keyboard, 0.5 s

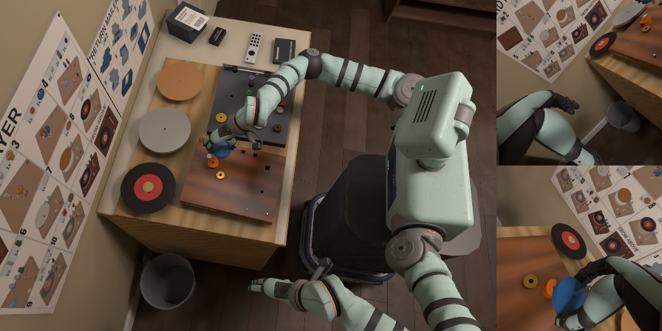R -41 949 454, 1 100 0, -99 1 -11, 51, tips 13 6 105, 20 70 106, 5 70 105. L 100 904 48, 0 100 0, 99 0 -15, 81, tips 13 10 103, 18 -89 104, 3 -90 105. Base. Camera 1095, 4 92 39, 100 -4 0

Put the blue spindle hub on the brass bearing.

R> a5 f30 s53 x15
